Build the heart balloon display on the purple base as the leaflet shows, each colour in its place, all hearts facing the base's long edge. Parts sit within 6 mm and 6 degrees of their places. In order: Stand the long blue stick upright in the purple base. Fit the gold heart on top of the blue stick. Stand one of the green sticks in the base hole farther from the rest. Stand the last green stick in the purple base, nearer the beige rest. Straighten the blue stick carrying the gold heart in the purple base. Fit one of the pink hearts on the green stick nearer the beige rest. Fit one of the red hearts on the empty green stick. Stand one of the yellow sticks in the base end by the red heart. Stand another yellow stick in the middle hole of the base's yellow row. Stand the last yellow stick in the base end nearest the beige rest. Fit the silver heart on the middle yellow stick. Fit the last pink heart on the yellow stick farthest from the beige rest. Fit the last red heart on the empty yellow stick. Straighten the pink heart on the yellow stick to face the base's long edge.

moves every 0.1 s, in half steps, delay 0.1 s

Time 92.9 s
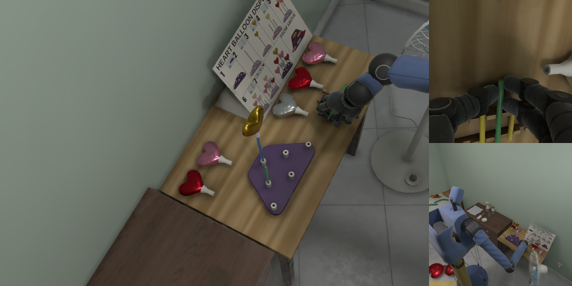C563 R542874453476593526419466548003t500487676i515512678m485512678e672780400

R490432482491514523500
R480442467488516528500
R469446458487520530500
R460448453487520530500
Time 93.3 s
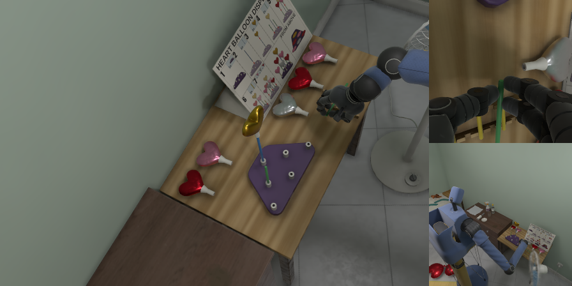C563 R539861449463590523431457558003t500487676i515512678m485512678e679780397

R456450449487520530500
R456450449489520531500
R458450450489520531500
R457452447488520532500e510532459
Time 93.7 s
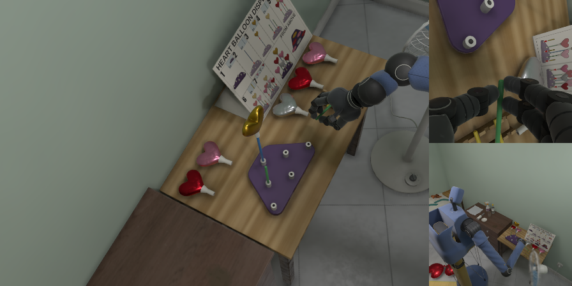C563 R530851439449583522451450572003t500487676i515512678m485512678e683786389

R454452448488520532500e506534455
R453454449489518531500e501540447
R453454449489518531500e495544441
R451454448488520532500e493548438
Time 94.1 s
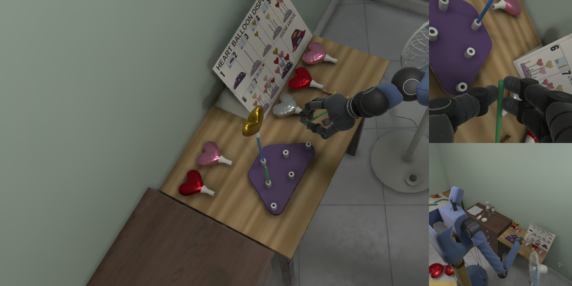C563 R520840429435572523472449582003t500487676i515512678m485512678e684794378

R451456448488520532500e488548433
R455460450488518532500
R459462455488518532500
R463466460488520532500
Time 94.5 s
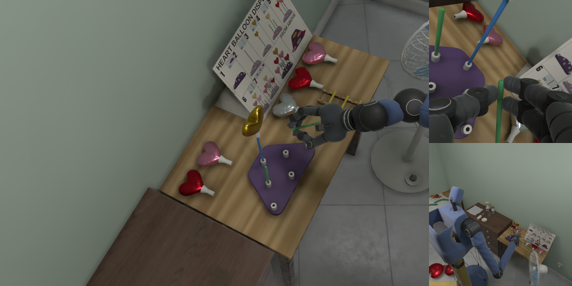C563 R510831420424559526495454589003t500487676i515512678m485512678e682804363

R467470465488520532500
R473476470489518531500
R481482477491518532500
R489484484490520533500
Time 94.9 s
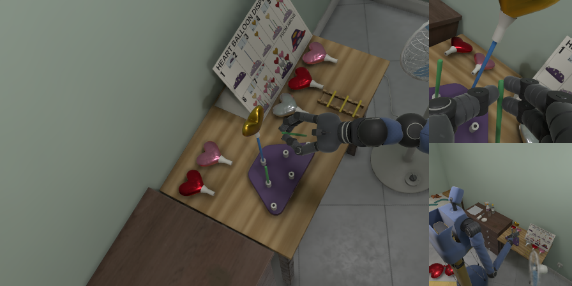C563 R504825414416545532515464592003t500487676i515512678m485512678e679812346

R496490491488520532500
R500492496488518532500
R508500502490518533500
R514506508490520533500
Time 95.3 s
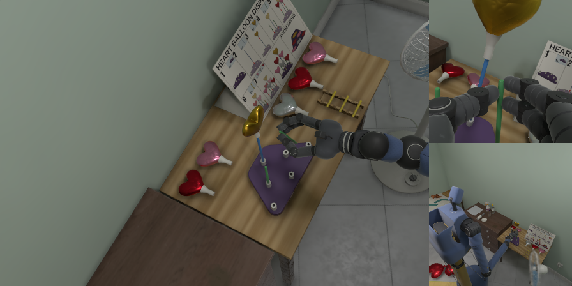C563 R503822413413529539534478592003t500487676i515512678m485512678e678818329

R515510511489520531500
R510514511489518531500
R500526512491516527500
R490532508493514519500
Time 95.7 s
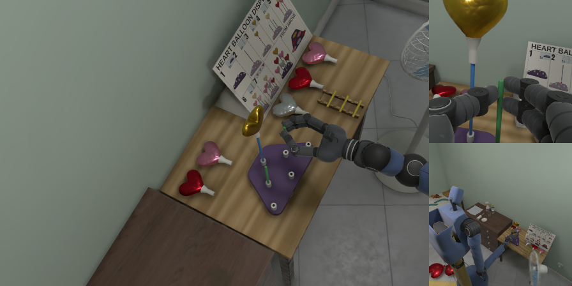C563 R505824416414513549549495587003t500487676i515512678m485512678e673821314

R489524503496508511500
hold
R501500498500502500500
hold
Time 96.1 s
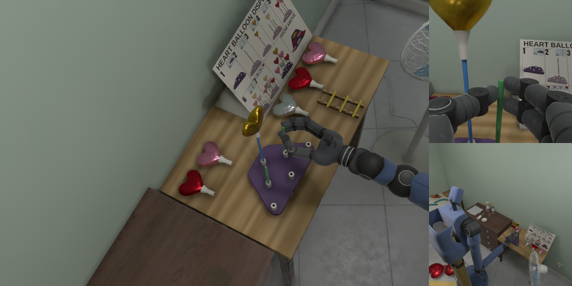C563 R504828418415509552553502585003t500487676i515512678m485512678e669822310

hold
hold
R500502496
R502508497
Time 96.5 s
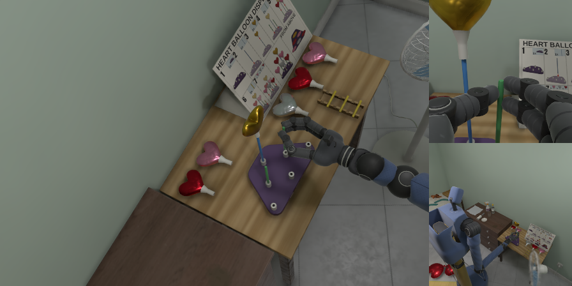C563 R504829418416509553553501585003t500487676i515512678m485512678e669822310

R502510497501498498500
R502510497
R502510497
R502510497
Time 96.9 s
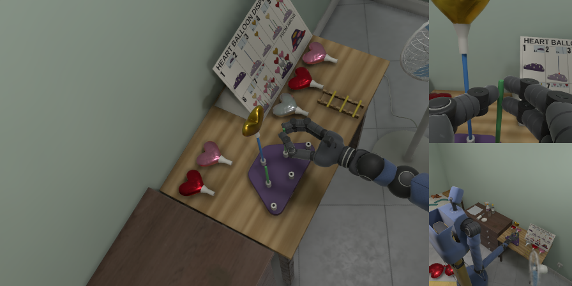C563 R504831417415510552552501585003t500487676i515512678m485512678e670822310

R499510497e497500517
R499510497
R501510498
R501510498
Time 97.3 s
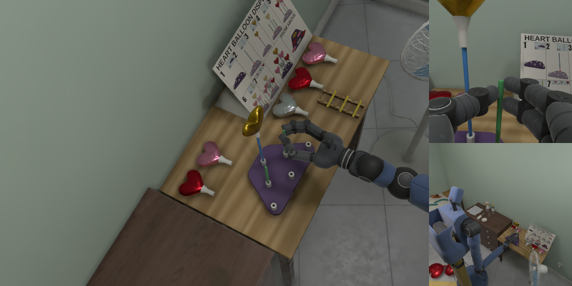C563 R504834418415510552552501585003t500487676i515512678m485512678e670822311

R501510498
R500510496
R500510496
R500510496
